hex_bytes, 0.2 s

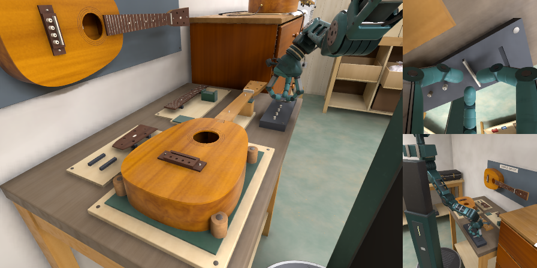R 300 315 804, 0 100 -1, 100 0 6, 23, tips 0 -20 137, 17 10 136, -17 10 137. Base. Camera 343, -1 50 87, 100 2 0

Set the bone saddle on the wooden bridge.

80C7FD871800800800D7B800800800800800800800800800800800800
